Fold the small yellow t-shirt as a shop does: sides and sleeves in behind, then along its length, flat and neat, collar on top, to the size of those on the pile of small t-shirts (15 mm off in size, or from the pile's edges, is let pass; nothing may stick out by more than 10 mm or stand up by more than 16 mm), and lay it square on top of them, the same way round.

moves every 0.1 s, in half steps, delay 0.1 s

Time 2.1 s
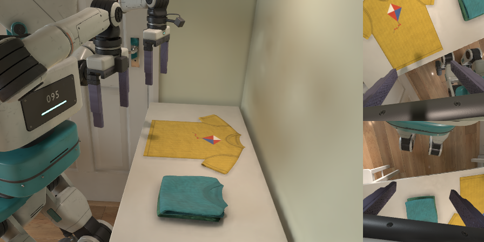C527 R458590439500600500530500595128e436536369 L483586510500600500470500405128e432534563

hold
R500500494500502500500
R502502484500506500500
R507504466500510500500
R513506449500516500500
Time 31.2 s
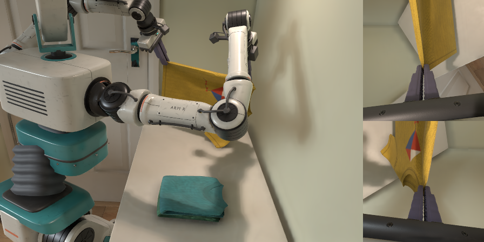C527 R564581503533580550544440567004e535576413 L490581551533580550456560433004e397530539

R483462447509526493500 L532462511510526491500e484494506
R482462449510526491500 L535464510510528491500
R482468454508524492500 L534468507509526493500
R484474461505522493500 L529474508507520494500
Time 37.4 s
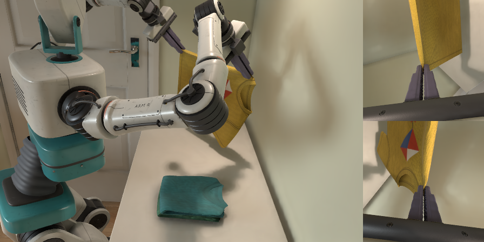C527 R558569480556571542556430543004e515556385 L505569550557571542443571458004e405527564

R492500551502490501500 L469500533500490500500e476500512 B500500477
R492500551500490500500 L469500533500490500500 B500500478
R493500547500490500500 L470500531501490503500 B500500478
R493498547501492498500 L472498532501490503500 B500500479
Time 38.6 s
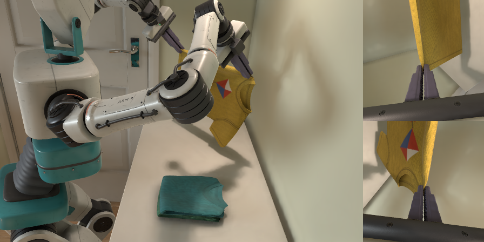C527 R558569482556571543556430543004e507550384 L505569551556571543444571457004e411529572

R494500534501494498500 L480500522502494501500 B500500487
R495498533500494500500 L480500522502494501500 B500500488
R497500529500494500500 L482500518500494500500 B500500489
R496500524 L485500515500494500500 B500500490
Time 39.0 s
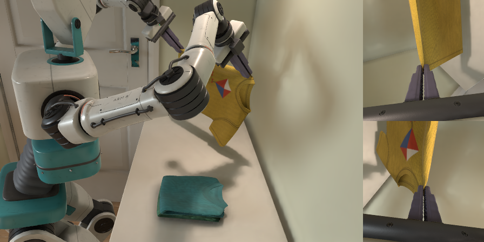C527 R558569483556571543556429544004e505548385 L504569552556571544444571457004e412529574

R497500523500496500500 L487500516499494502500 B500500491
R496498520 L486500514 B500500492
R496500520502496501500 L488500512500496500500 B500500493
R498500516 L489500511 B500500495
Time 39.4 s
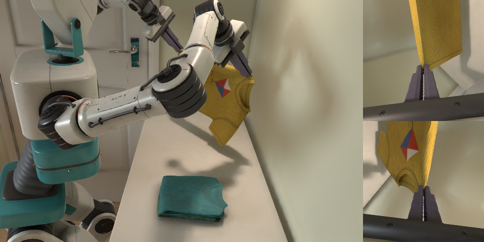C527 R558569484555571543556430544004e504548386 L503569553555571544444570456004e413530576

R498500514500498500500 L492500510500498500500 B500500496
R497500512 L492500508500498500500 B500500497
R498500510500498500500 L493500506
R500500506 L494498504500498500500
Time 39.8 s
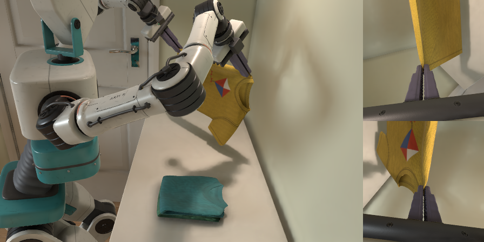C527 R558569485555571544555430544004e503548387 L503569553555571544445570456004e413531577

R500500506 L496498505
L498500504500498500500
hold
R500500500 L500500500
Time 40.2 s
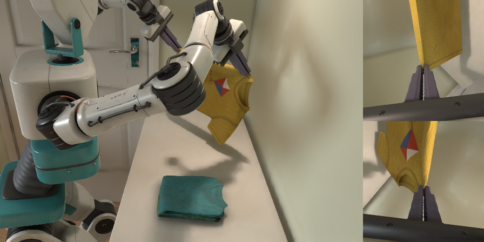C527 R558569486555571544555429545004e504548388 L502569554555571544445570455004e412531577

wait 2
L500500500
L500502500
R500502500e502494496 Le501494503
Re502490494 Le502486505
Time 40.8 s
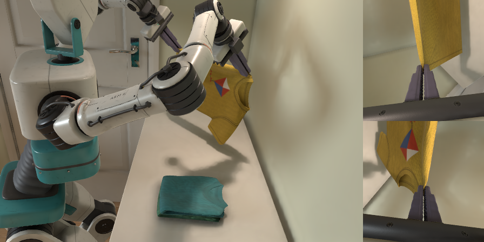C527 R557569486555571544555429545004e504548388 L502570554554571545445570455004e412531577

Re503486493 Le502480505
Re504482491 Le504478506
Re504478491 Le506474507
Re506478492 Le506472507
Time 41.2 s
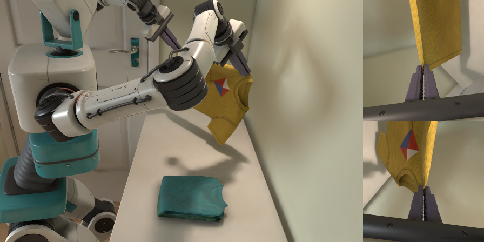C527 R558569486555571544555429545004e504544386 L502569554554571545445571455004e413527578

Re506478492 Le506472507
Re503476493 Le506472507
Re503478493 Le507474505
R500498500e502482494 Le505478504
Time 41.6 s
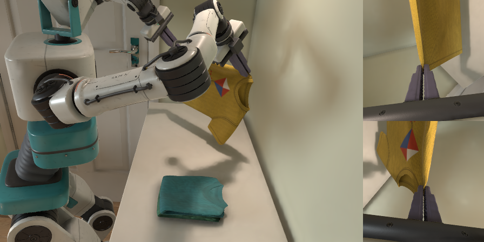C527 R557570486555571544555430545004e505539385 L502569554555571545445571455004e414521580

Re503484497 L500500500e505482504
L500498500e503486503
Le502492501
hold
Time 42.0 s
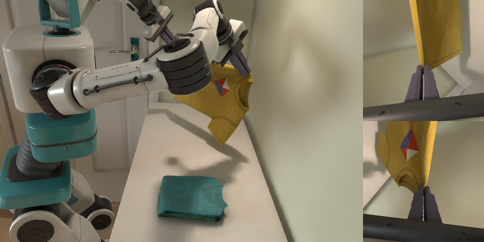C527 R557570486555571544555430545004e506536384 L502569554554571545445570455004e415517580

hold
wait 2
R502498496500502500500 L504498500500502500500
R502498494500504500500 L510498502500504500500
R505500489501506498500 L520500504500506500500
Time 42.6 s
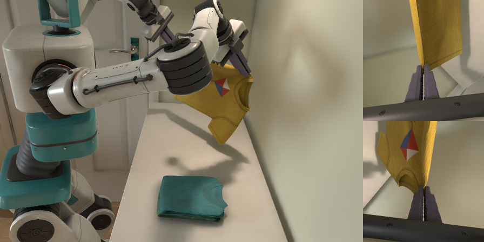C527 R558569486555571544556430544004e506536384 L503569554555571544445570455004e415517580

R508500486501510498500 L529500503501508498500
R510500482501512498500 L536500502501512498500
R508498480501514498500 L542500502503514499500
R509498478503516499500 L548500505503514499500
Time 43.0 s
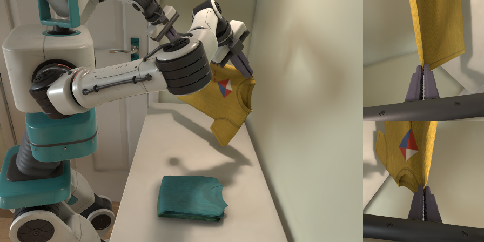C527 R559569482559570540558429540004e505535383 L509569555558571540442571460004e417519581

R512500477503516499500 L550500504501516498500
R509502478500516500500 L550498504502516496500e510508502
R508500480501516498500 L550498504502516496500e511506500
R508500480501516498500 L551500502501516498500e515510500
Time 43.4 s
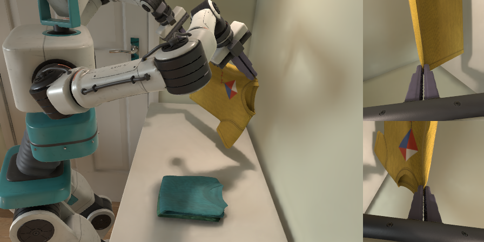C527 R561569478564569534561428532004e505535382 L520569556564569534439572468004e420521582

R510500480501516498500 L553500503501516498500e517512501
R510498482501516498500 L554498501502516496500e518510499
R509498484501516498500 L554500501502516496500
R506500485501516498500 L554500501501516498500
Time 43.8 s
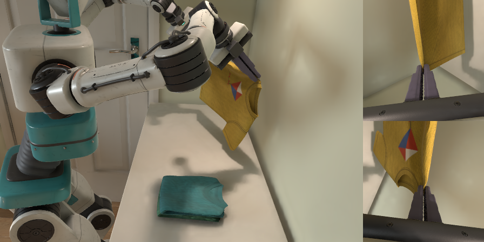C527 R563569474569568526564427524004e505534382 L532569556568568526436573476004e424523581

R508500486499518497500 L554500501499516497500
R508500486499518497500 L554498501500516496500
R507500488501516498500 L554498501502516496500
R508500486501516498500 L555500499501516498500
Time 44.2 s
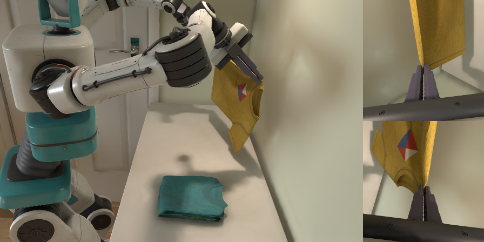C527 R565569471572567517565426516004e505533385 L544569556572567518435574483004e429526581

R508500486501516498500 L555500497501516498500e526510489
R506500490501516498500 L555498499500516496500e527510487
R506500492501516498500 L555498497500516496500
R508500492499516497500 L553500498502516496500
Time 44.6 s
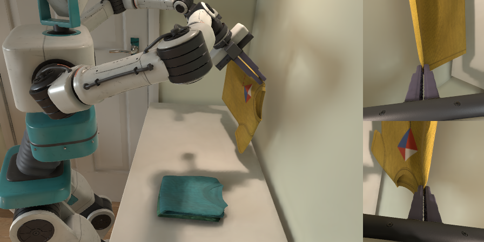C527 R566569468575566509565425507004e506532387 L556569556574566509434575492004e435529578

R507500494499516497500 L549500497502514496500
R504500495501512498500 L543500496499512497500
R503500497501510498500 L536498497499510497500
R503500497500508500500 L527498498501508498500
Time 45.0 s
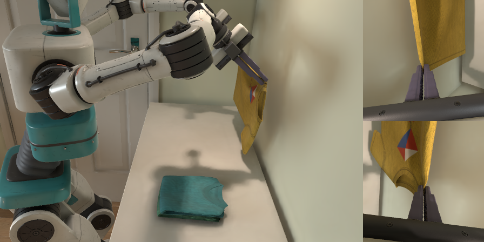C527 R568569467576565501565424501004e506531391 L566570555576565501435576498004e443533575

R503500499500504500500 L515498500
L506500500
hold
hold
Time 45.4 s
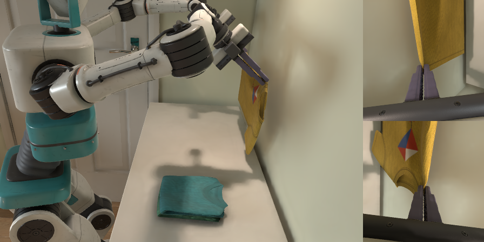C527 R568569467576565499565424499004e506531393 L569569555576565499435576500004e445535573

hold
R500500500500502500500
hold
hold
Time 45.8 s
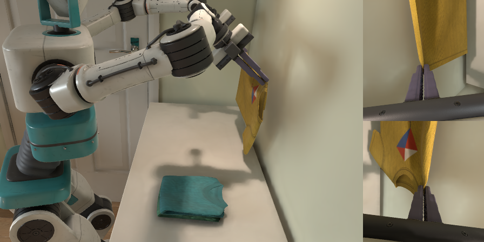C527 R568569467576565499565424499004e506531393 L569569555576565500435576500004e445535573

R496502498 L496502500
R490508498 L489508500499502502500
R481516499501500503500 L480516501
R472522499500500504500e499496497 L474522500500500504500
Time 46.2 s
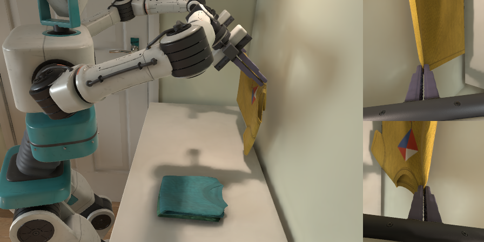C527 R567571467576565499565424499004e507531393 L568571555576565499435576501004e445535574

R465526501500500506500 L468526500501500507500
R463530500499500508500 L463528500500500506500
R461532499501500509500 L461534501500500506500e473498519
R461532501501500507500 L461534501501500507500
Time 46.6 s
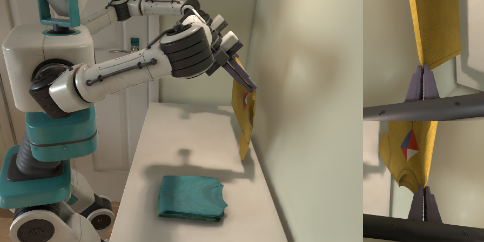C527 R559577467573568499568427499004e507531392 L560577555573568499432573500004e440536578

R461532501500502506500 L459532500501500507500
R461532501500502506500 L461532501500500506500
R461532501500500506500 L461534501499500508500
R461534499501500509500 L461534501499500508500
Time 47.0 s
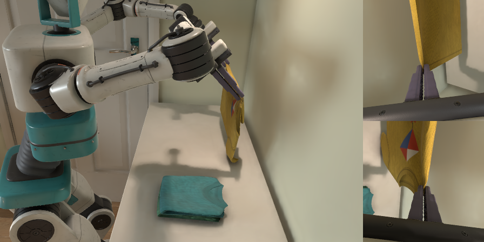C527 R550584467570571499571430499004e507533393 L552584555570571499429570501004e435536582

R461534499501500509500 L461532501501500507500
R461532501500500506500 L461534501501500507500
R461532501500500506500 L461532499500500506500
R461534499500500506500 L461534499499500508500e480502511
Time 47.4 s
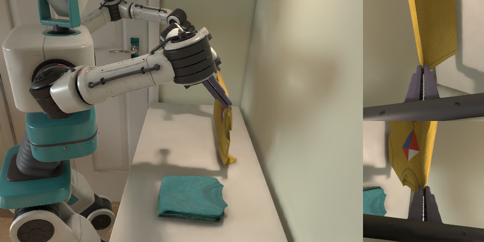C527 R542591467566575499575434499004e508535393 L543591555566575500425566501004e430537585

R461534499501500507500 L461534501499500508500e481500509
R461534501501500509500 L461532499500500506500
R461534501499500508500 L461534499501500507500
R461534501500500506500 L462534502501500507500
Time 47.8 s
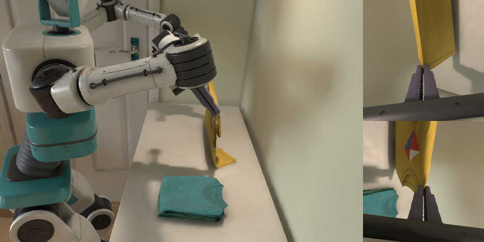C527 R533598467562578499578438499004e509537395 L535598555563578499422563500004e426538588

R463534500500502506500 L461534501499500508500
R463534500499502508500 L461534501499500508500
R462534502501500509500e504508512 L463534500501500507500
R463532500501500507500e502506510 L463534500501500507500
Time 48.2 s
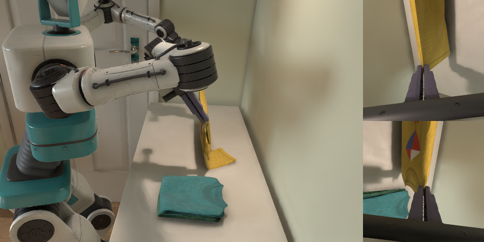C527 R525606467558581498581442498004e510540398 L526606555558581499419558501004e421541590

R466530499500500506500 L466530499500500506500
R470526500500500506500 L471526501500500506500
R480518501 L480518502
R487512499 L487512501
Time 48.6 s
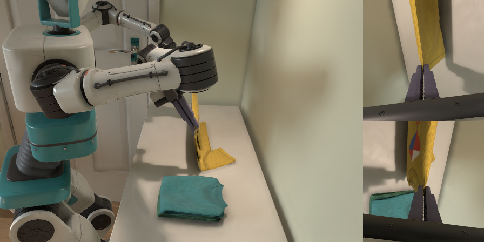C527 R518612467555584499584445498004e511541400 L519612555555584500416555501004e418543592

R494506500 L494506500499500502500
hold
hold
R500500500
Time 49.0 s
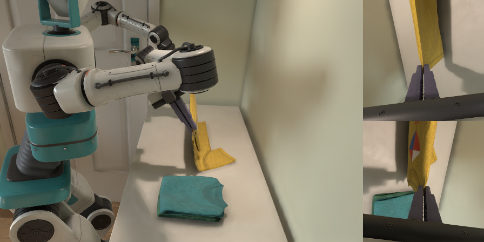C527 R517613467554584499584446498004e511542401 L518613555554584499416554501004e417543592

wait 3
R496502500 L496502500
R489506500501500503500 L489506500
R480512501500500504500 L480512501501500503500
R472518499500500504500 L471518501500500504500
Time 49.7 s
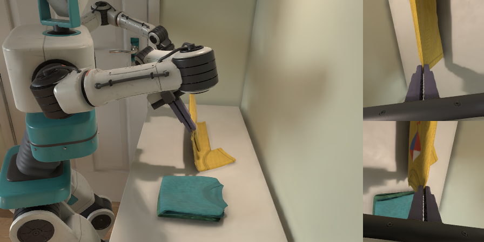C527 R516614467554584499584446498004e512542401 L517614555554584499416554501004e417544593

R465522501500500504500 L467524501500500504500e482502506
R461526501500500506500 L463526500500500506500
R461528499500500506500 L461528499500500506500
R461530499500500506500 L461530501500500506500
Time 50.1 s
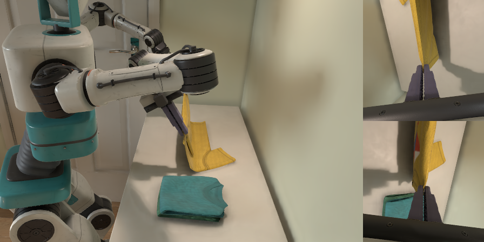C527 R509618467551586499586449498004e512545405 L510618555551586499414551501004e413545594

R462530502500500506500 L461530501501500507500
R462532502499500508500 L462532502501500509500
R463534500501500509500 L465534501499500508500
R465536501501500509500 L465534501500500506500
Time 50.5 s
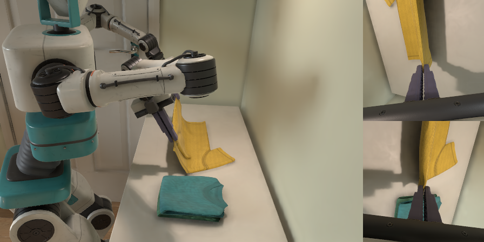C527 R501625467547588499588453499004e513549410 L502625556546589500411546501004e409547595

R465536501501500507500 L465536501501500507500
R466536499500500506500 L465538501501500509500
R468536500500500506500 L468536500499500508500
R470538500501500509500 L468536500500500506500
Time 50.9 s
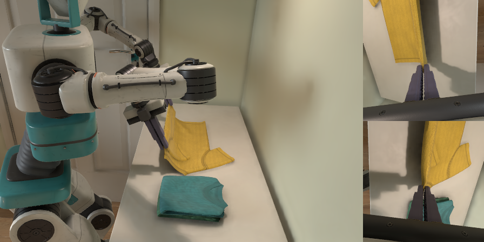C527 R493633467542591499591458498004e514554414 L494633556541591500409541501004e406550596

R468538500501500509500 L468538500500500506500
R467536501500500506500 L468538500500500506500
R467536501500500504500e497522527 L469536502500500504500
R470536500500500504500 L470536500500500504500
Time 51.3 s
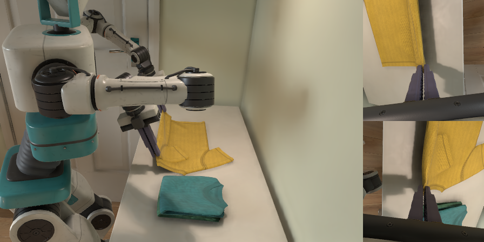C527 R486641468537593499593463498004e513561418 L487641556537593499407537501004e404553597

R472532499500500504500 L472532499500500504500
R477528499500500504500 L478526500
R483520499 L483520499501500503500e490514504
R489512500 L489512500e492512503
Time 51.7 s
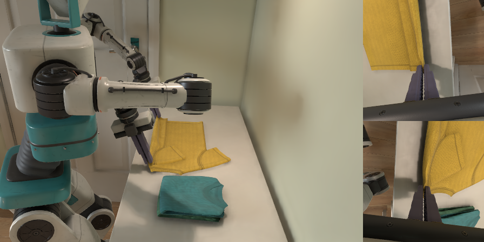C527 R480648468535594499594465498004e513566422 L481648556535594499406535501004e402557598

R496506500 L496506500e495506502
hold
hold
hold
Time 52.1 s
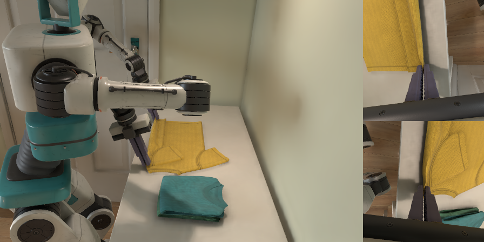C527 R478650468534594499594466498004e512567423 L480650556534594500406534501004e401559598

R496500500501500503512 L496500500499500502512
R491500501500500504520 L491500501500500504520
R489500500500500506500 L489500500500500504500
R491500501500500504524 L489500500500500504528
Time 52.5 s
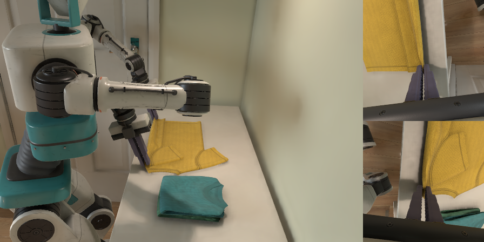C527 R477650468532595499595468498018e512567423 L479650556532595500405532501004e401558598

R491500501500500504500 L491500501500500506500
R489500500500500504504 L491500501500500506504
R491500501500500504500 L491500501500500504500
R491500501500500504500 L491500501500500504500
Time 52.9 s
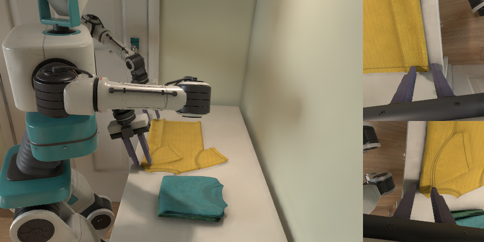C527 R475650468529596500596471498036e512567422 L476650556528596500404528501036e401558598

L494500500
R498500499
hold
hold
R502494501499500502500 L503494499500500500497
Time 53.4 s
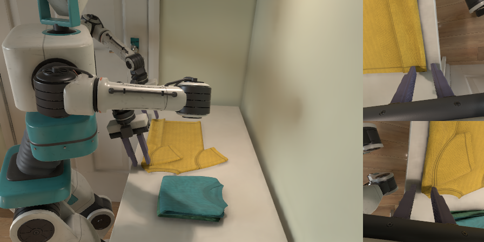C527 R474650468527596500596473498036e513568422 L475650556527596500404527501036e401558598

R506486500 L506488500499500502500
R512476503501500503500 L511478500
R518468503500500504500 L515470500500500504500
R526464506500500506500 L522466500501500507500
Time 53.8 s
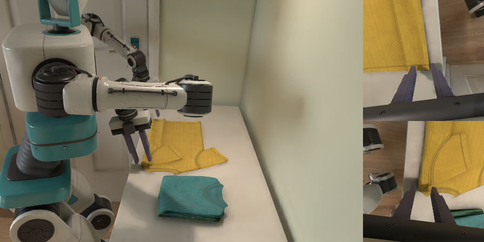C527 R476646468526597500597474498036e513566420 L477646556526597499403526501033e401557598

R534468507500500506500 L526470500501500507500
R546474510500500506500 L532478500499500508500
R556480512501500509500 L539486501499500508500
R567486517501500509500 L546490499501500509500
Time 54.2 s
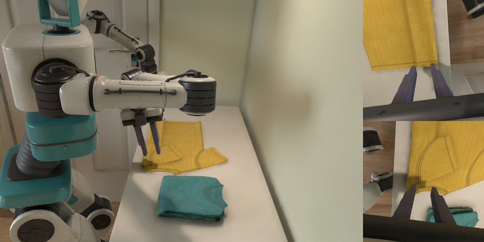C527 R484639470521598500598479498036e514560412 L483640556520598499402520501033e408553596

R575488518501500509500 L548492498501500509500e560482481
R582488521499500508500 L550492499501500507500
R586490523499500508500 L554494501501500507500
R586492523501500507500 L555496499499500508500
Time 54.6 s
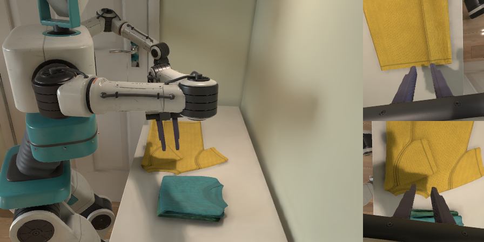C527 R501637474513599499599487498036e514559404 L494639556514599500401514501033e421550593

R585496520501500507500 L555498499499500508500
R579496520501500507500 L552498500501500507500
R572498519500500506500 L552500500501500507500
R568504518500500504500 L548502498500500504500
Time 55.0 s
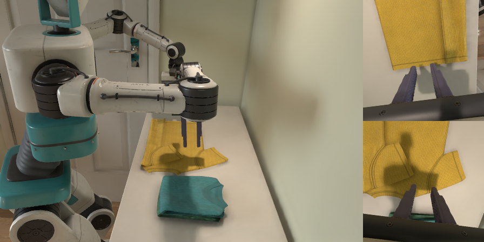C527 R519636479507600500600493498036e514560404 L506638555507600500400507501033e434551587

R565510516500500504500 L548506500500500504500
R561514514 L546512499e543506468
R559520514501500503500 L546514499501500503500
R557524515501500503500 L543518501501500503500
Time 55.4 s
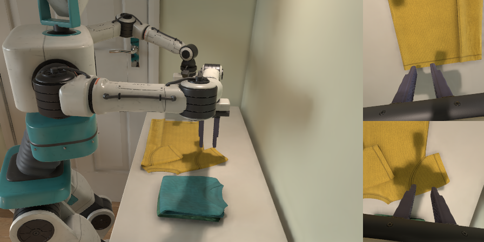C527 R533638482503600499600497498036e514562409 L516640555503600500400503501033e444552580

R552526515501500503500 L541520500500500504500
R545526512501500503500 L537520500
R537524509 L532516500499500502500
R526516506500500500500 L522512500
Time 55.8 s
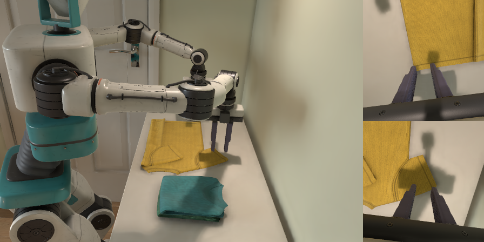C527 R544644485500600500600500498036e514566416 L525644555500600500400500501033e453557572

R516510504 L513508501
L506504500
R502502501
hold
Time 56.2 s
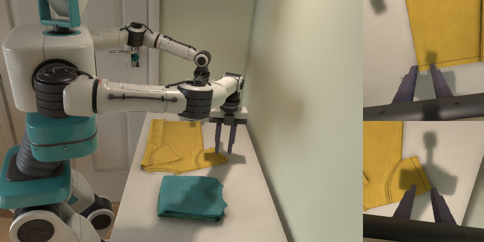C527 R547646486500600500600500498036e513567420 L527646555500600500400500501033e456559569

hold
R500504500 L499504502502500501495
R498508499 L499508502
R498514499 L498514499500500500500
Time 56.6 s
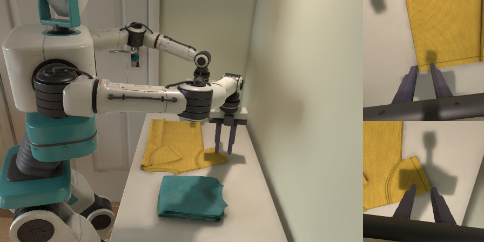C527 R547646486500600500600500498036e513568420 L527646555499600500400499501033e456560568

R497518501 L498518499
R497520501 L497520501
R496520500 L497520501
R496518500 L497518501
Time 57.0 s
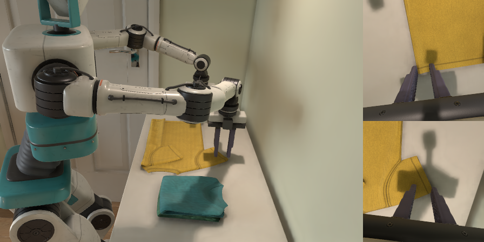C527 R546650486500600500600500498036e513569420 L527650555500600500400500501028e456561568

R497518501 L498518499
R497516501 L498516499
R497512501 L498512499
hold
